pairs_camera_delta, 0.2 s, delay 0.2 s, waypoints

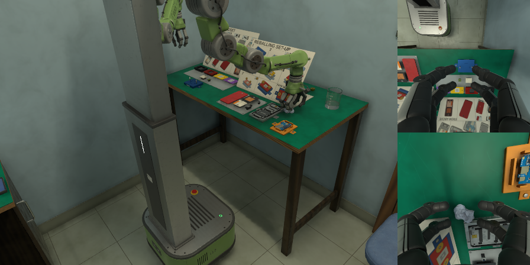R 478 -126 1508, 8 84 54, -85 34 -41, 47, tips 18 -32 131, 18 32 130, -18 32 131, -18 -31 131. L -110 -517 1736, 9 84 54, -60 -39 70, 29, tips 18 23 146, 18 -23 146, -18 -22 146, -18 23 146. Base. Camera 1585, -8 -84 -54

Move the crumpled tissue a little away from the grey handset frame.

R: position x=+1 y=+27 z=+17 rotation rx=+0.0 ry=+0.1 rz=+0.0 grip=+1 thumb thumb_x=+0 thumb_y=+0 thumb_z=+0 index index_x=+0 index_y=+0 index_z=+0 middle middle_x=+0 middle_y=+0 middle_z=+0 ring ring_x=+0 ring_y=+0 ring_z=+0 | L: position x=+0 y=+0 z=+1 rotation rx=+0.1 ry=+0.2 rz=+0.5 grip=+1 thumb thumb_x=+0 thumb_y=+1 thumb_z=+0 index index_x=+0 index_y=+0 index_z=+0 middle middle_x=+0 middle_y=+1 middle_z=+0 ring ring_x=+0 ring_y=+0 ring_z=+0 | base forward=+0 left=+0 turn_left=+0.0
